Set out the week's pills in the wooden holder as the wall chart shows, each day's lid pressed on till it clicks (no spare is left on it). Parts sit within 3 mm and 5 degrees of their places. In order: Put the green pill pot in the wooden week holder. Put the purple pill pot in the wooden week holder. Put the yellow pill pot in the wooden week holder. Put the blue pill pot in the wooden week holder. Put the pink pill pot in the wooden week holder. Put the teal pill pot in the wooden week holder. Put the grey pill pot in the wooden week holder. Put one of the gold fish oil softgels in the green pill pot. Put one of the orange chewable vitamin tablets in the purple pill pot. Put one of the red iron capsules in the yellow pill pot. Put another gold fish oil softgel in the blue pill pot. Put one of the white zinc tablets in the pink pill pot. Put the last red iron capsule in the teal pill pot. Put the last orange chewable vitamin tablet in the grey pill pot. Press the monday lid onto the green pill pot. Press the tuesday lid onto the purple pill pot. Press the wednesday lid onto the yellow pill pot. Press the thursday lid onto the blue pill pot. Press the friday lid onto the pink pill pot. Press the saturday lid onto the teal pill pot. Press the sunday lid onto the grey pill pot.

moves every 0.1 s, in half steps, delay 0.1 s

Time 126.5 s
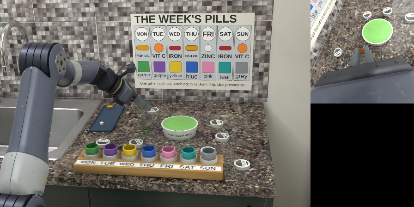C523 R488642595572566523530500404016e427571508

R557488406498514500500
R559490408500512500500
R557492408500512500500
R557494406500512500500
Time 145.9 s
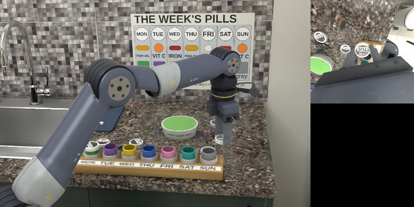C523 R537641533500600500525500403045e466576487

R402472507
R402478509500500502500
R400484509
R398488508
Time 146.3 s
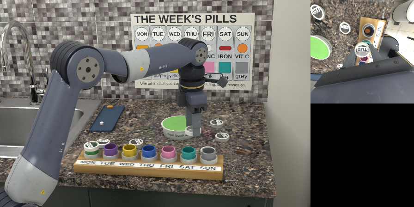C523 R516635535501600500526500403045e450564483

R398492508
R398496508
R400502509500498502500
R400506509
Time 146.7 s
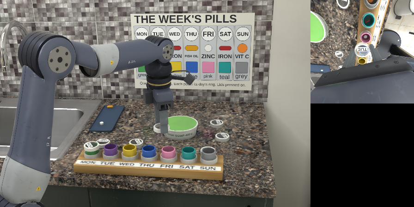C523 R493633536501600500526500403045e436557477

R398510508
R400516509
R408522509
R425524506
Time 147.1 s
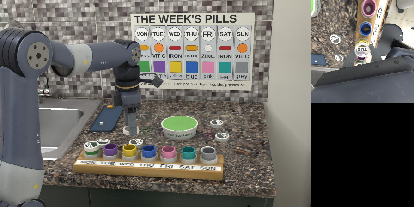C523 R471636538500600499527499404045e426554472

R446522505
R465520502
R481514502
R492506500
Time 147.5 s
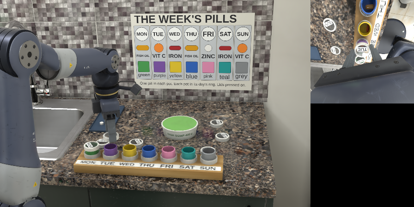C523 R458641540500600499527499404045e422553470

hold
hold
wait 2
R502500498
hold
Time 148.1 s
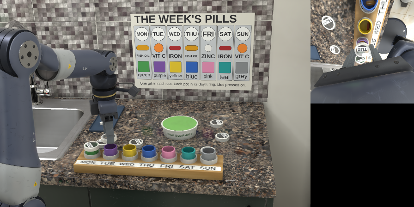C523 R457642540500600499527499404045e422553470

R502500498
hold
hold
hold
R500518498500500500490
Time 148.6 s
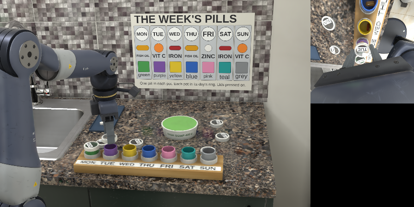C523 R458642540500600499527499404045e422553470

R500534498
R502532498
R500522500
R500514500
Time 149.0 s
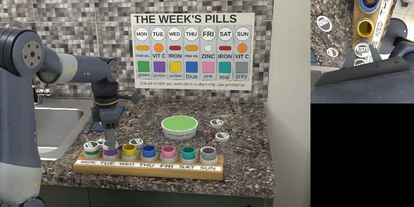C523 R458648539500600499527499404045e423554472

R500510500
R500510498
R500516498
R500520498
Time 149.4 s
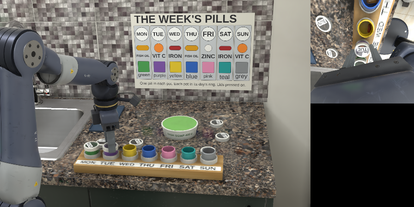C523 R458649540500600500527500404045e423554472

R500524498
R500522498500498500500
hold
hold
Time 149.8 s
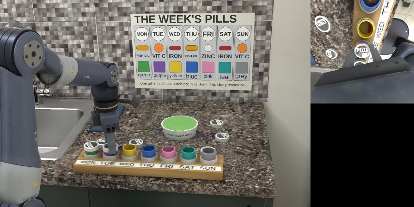C523 R458650540501600501527500404045e424554473

R500508498498500502514
R500502498
R500496500500500500500
R500492500
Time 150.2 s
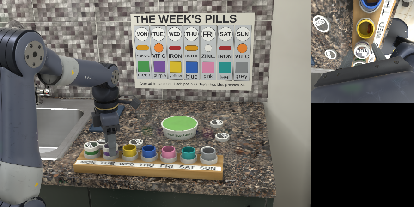C523 R458651539500600499527499404059e424554473

R500480500
R502468498
R514460501
R534460505
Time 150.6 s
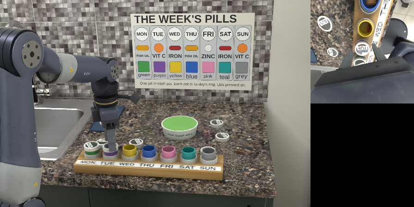C523 R458646539500600500528500404059e423554471

R567470511
R595482515
R609494518
R611502518
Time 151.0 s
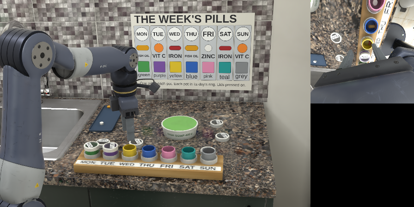C523 R475640542500600500527500404059e428555475

R609506518
R609510518
R607514517
R609518518
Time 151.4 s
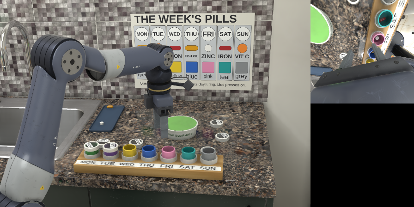C523 R498641547499600500528500404059e442562485

R609524518
R600528518
R585528514
R567526511
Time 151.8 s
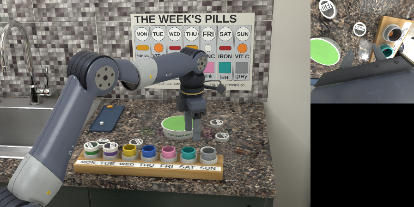C523 R523648551499600500527500404059e462578496

R550524507
R530520504
R512510503
R502502500
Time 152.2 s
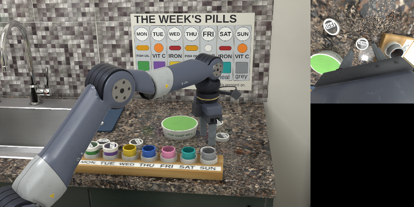C523 R531652553499600500527500404059e468584499

hold
hold
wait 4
R497510497
R497522497
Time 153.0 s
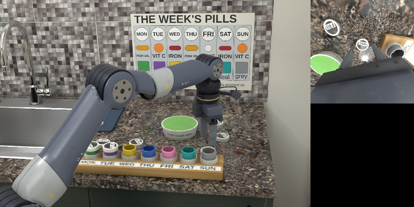C523 R531652553500600500527500404059e467584499

R498530500
R500534500
R498530498
R498522498
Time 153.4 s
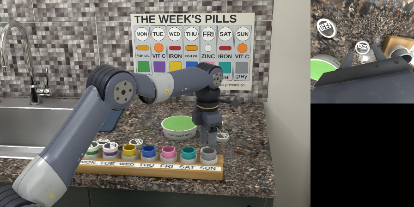C523 R531659553500600500527500404059e468585499

R500514498
R500510500
R498504500
hold
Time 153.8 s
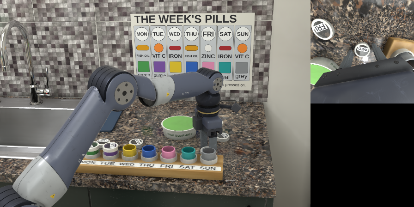C523 R531663553500600500527500404059e468586499

hold
hold
R500498498500500500482
hold
hold
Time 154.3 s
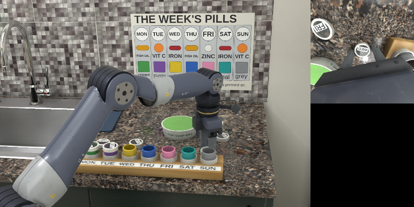C523 R531663553500600500527500404051e468586499

hold
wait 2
R498490500
R496476499
R487458495
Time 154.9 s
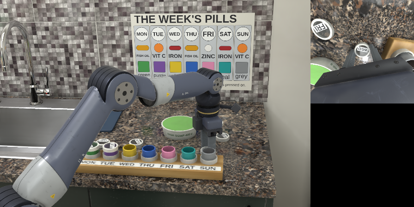C523 R531661553500600500527500404045e468585499

R473444492
R450436487
R427438480
R409446476
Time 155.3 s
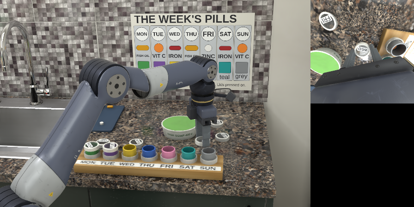C523 R525651551500600500527500404045e463579496

R401456474
R397468473
R395474473
R393482473
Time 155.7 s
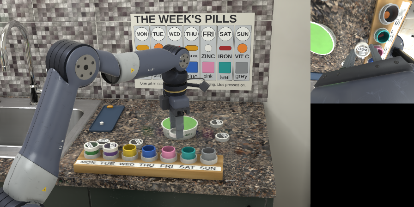C523 R501641545500600500527500404045e443562484

R395490473
R403496475
R417502478
R438510484
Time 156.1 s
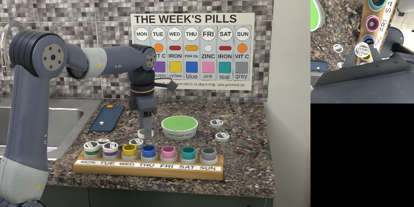C523 R479640539501600500527500404045e430555475

R457514489
R477510493
hold
hold
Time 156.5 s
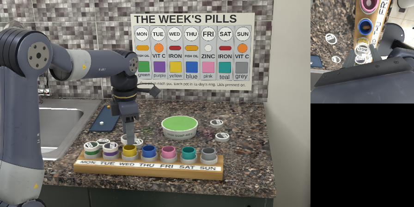C523 R472642537500600500527500404045e427554472

hold
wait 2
R502500500
hold
R500500498
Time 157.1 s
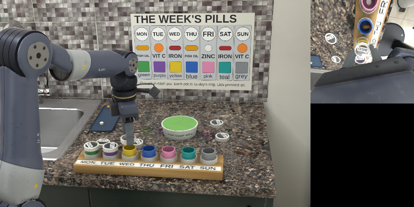C523 R472642537500600500527500404045e427554473

R500500498
hold
R500502500500500500490
R500518498
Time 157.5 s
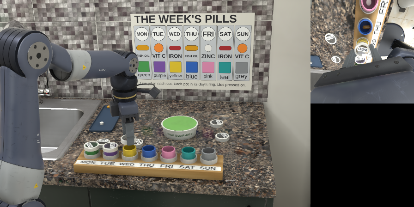C523 R472642537500600500527500404045e427554473

R500532498
R502530498
R500522498
R500514498
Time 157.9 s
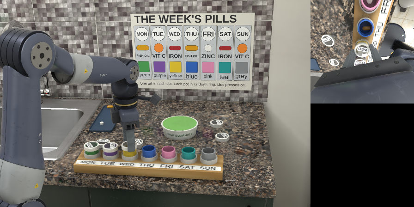C523 R472649537500600500528500404045e428555474

R500510500
R500512500
R500516500
R500522500
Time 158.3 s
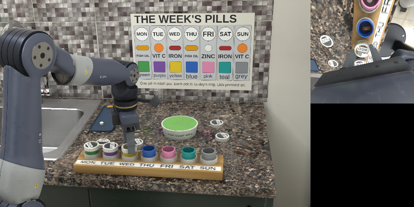C523 R472649537500600500528500404045e429555475

R500526500
hold
hold
hold
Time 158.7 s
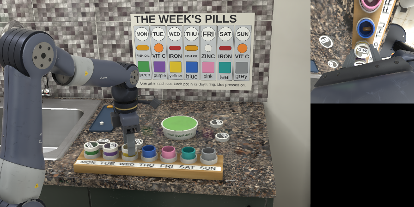C523 R472650537500600500528500404045e429555475

R500508498500502500514
R500502498
R500500498
R500494500
R500482500
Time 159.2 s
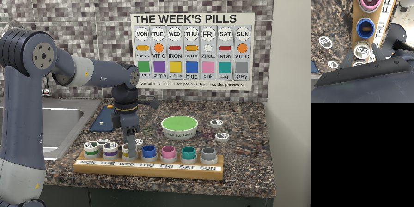C523 R472651537500600500527500404059e429555475

R498466500
R495448505
R488438516
R470448543
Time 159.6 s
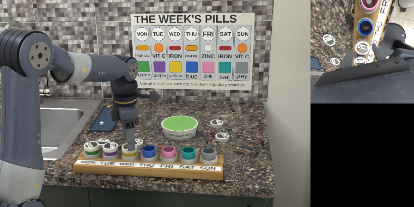C523 R472644538500600500527500404059e427554473

R452468567
R443498582
R441524583500498502500
R443540582
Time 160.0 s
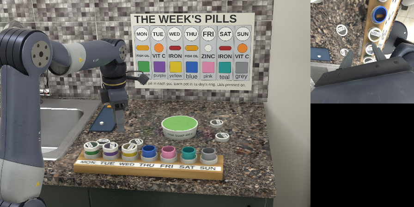C523 R463637551501600500527499404059e426556478

R447546574
R456548562
R465544548
R477534532
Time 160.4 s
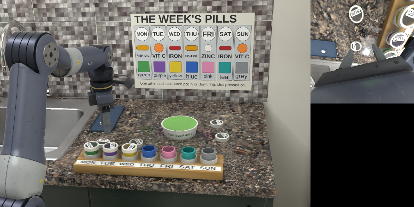C523 R450648568500600499528499404059e426562494

R486524519
R494514509
hold
hold
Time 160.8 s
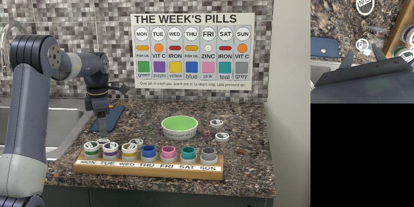C523 R447652572500600499528499404059e426563497

hold
hold
R500510498
R500522498
R501530496
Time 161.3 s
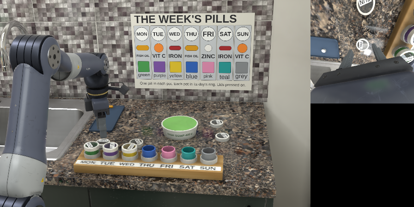C523 R447653572500600500528500404059e426564497

R503534497
R500530498
R500522500
R500514498
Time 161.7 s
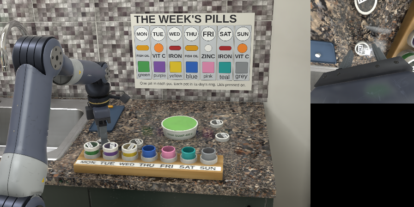C523 R448661572500600500528500404059e427565500

R500512498
hold
hold
hold
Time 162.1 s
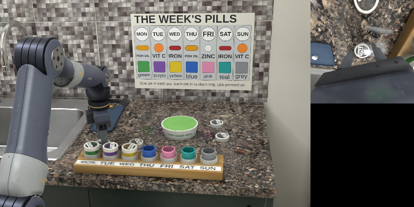C523 R448663572500600500528500404059e427566501

R500498498500502500482
hold
hold
hold
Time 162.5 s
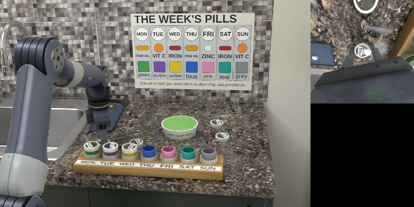C523 R448663572500600499527499404046e427566500

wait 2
R500492498
R500478498
R506462493
R516448483
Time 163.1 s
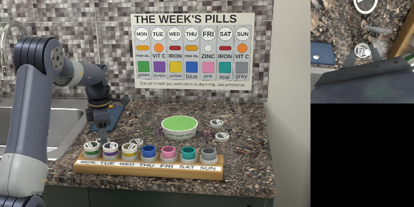C523 R448661572500600499527499404046e427565500

R531440470
R547442455
R558448443
R563458438
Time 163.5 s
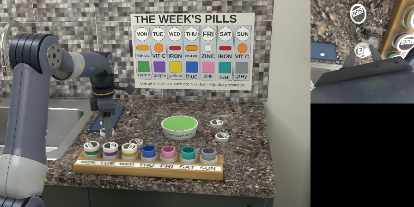C523 R454649566500600500527500404046e428561492

R568466433
R570474431
R570482431
R570488431
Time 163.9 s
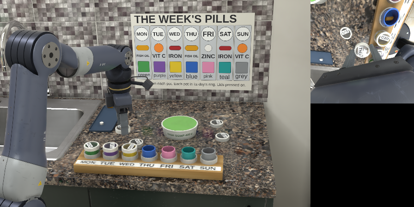C523 R470641550500600500527500404046e430557480

R565496436500498498500
R555504446
R540508460
R526510473
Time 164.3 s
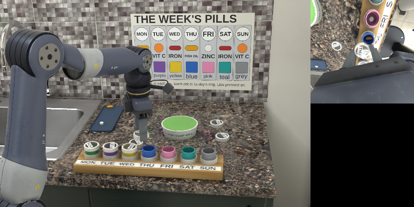C523 R482641539500600500528500404046e432556476

R516508483
R506504493
hold
hold
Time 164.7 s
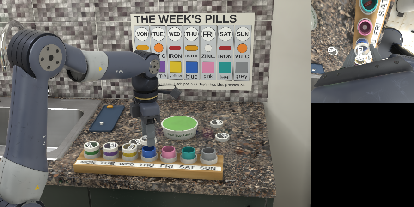C523 R486642535500600500528500404046e433556475

hold
R500516500500500500490
R500532500
R500530498
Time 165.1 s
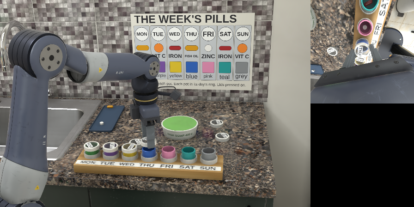C523 R486645535500600500528500404045e434556476

R500522498
R500514500
R500510500
R500510498
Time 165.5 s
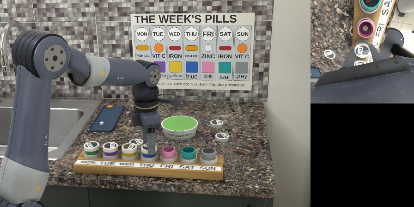C523 R486649535500600500528500404045e435557477

R500514498
R498520498
R498524498
hold
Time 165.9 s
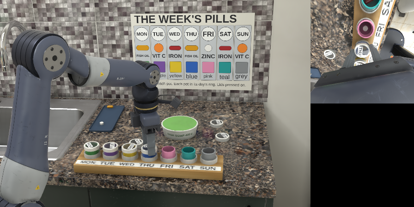C523 R486650535501600501528500404045e435557477

hold
hold
R500510498498500502514
R500502498
R500494500
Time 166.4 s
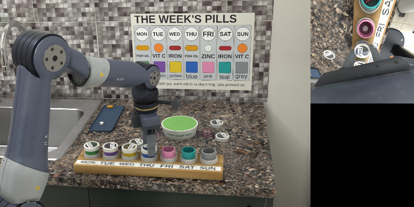C523 R486651535500600500528500404050e435557478

R498490500
R500482500
R502470500
R511462506500500498500
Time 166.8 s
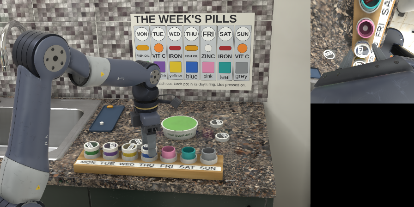C523 R486649535500600500528500404059e435557477

R523462515501500496500
R548470533504500493500
R573482549504500491500
R584494557503500488500
